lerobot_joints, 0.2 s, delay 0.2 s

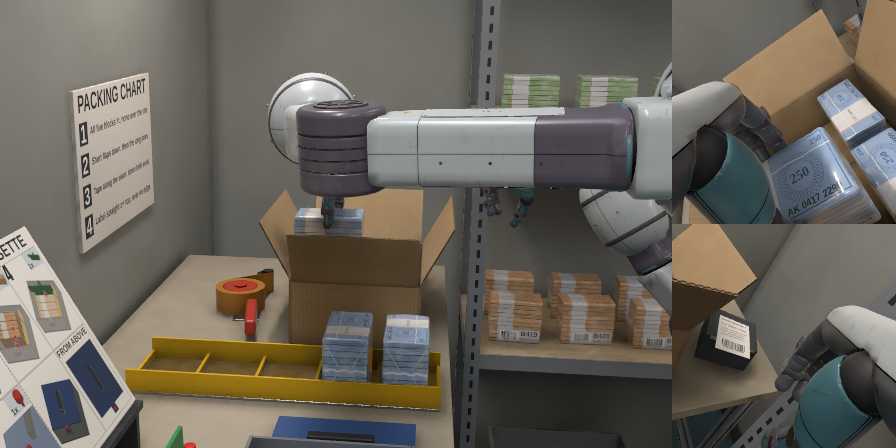R joints 6 21 41 139 21 -92 9, 439 -552 207, 20 -12 -97, 85 -47 24, 40, tips 21 28 153, 30 88 155, 6 88 154. L joints 100 14 -88 81 93 -54 -10, 717 -209 258, -1 1 -100, -26 96 1, 72, tips 21 -11 154, 30 -103 155, 6 -104 154. Torso joints 542. Base. Camera 107 1297 660, 36 -90 -25, -93 -37 1
{"right_j1.pos": 6.2, "right_j2.pos": 20.5, "right_j3.pos": 40.6, "right_j4.pos": 138.5, "right_j5.pos": 21.0, "right_j6.pos": -92.4, "right_j7.pos": 9.1, "right_grip.pos": 34, "right_thumb_x.pos": 21.4, "right_thumb_y.pos": 27.9, "right_thumb_z.pos": 153.2, "right_index_x.pos": 29.7, "right_index_y.pos": 88.4, "right_index_z.pos": 154.9, "right_middle_x.pos": 5.9, "right_middle_y.pos": 88.5, "right_middle_z.pos": 154.5, "left_j1.pos": 99.7, "left_j2.pos": 14.5, "left_j3.pos": -88.4, "left_j4.pos": 80.8, "left_j5.pos": 93.3, "left_j6.pos": -54.4, "left_j7.pos": -10.4, "left_grip.pos": 61, "left_thumb_x.pos": 21.4, "left_thumb_y.pos": -10.7, "left_thumb_z.pos": 153.6, "left_index_x.pos": 29.8, "left_index_y.pos": -103.0, "left_index_z.pos": 154.8, "left_middle_x.pos": 5.6, "left_middle_y.pos": -103.6, "left_middle_z.pos": 154.5, "t1.pos": 542.2, "forward.pos": 0.0, "left.pos": 0.0, "turn_left.pos": 0.0}

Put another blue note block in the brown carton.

{"right_j1.pos": 6.2, "right_j2.pos": 20.5, "right_j3.pos": 40.8, "right_j4.pos": 138.7, "right_j5.pos": 21.1, "right_j6.pos": -92.5, "right_j7.pos": 9.1, "right_grip.pos": 34, "right_thumb_x.pos": 21.4, "right_thumb_y.pos": 28.0, "right_thumb_z.pos": 153.2, "right_index_x.pos": 29.7, "right_index_y.pos": 87.7, "right_index_z.pos": 155.0, "right_middle_x.pos": 5.9, "right_middle_y.pos": 88.5, "right_middle_z.pos": 154.5, "left_j1.pos": 97.2, "left_j2.pos": 14.2, "left_j3.pos": -89.6, "left_j4.pos": 80.2, "left_j5.pos": 92.1, "left_j6.pos": -52.2, "left_j7.pos": -12.0, "left_grip.pos": 48, "left_thumb_x.pos": 22.4, "left_thumb_y.pos": -37.3, "left_thumb_z.pos": 150.5, "left_index_x.pos": 29.6, "left_index_y.pos": -85.0, "left_index_z.pos": 152.8, "left_middle_x.pos": 5.7, "left_middle_y.pos": -93.6, "left_middle_z.pos": 152.6, "t1.pos": 542.0, "forward.pos": 0.1, "left.pos": 0.0, "turn_left.pos": 0.0}
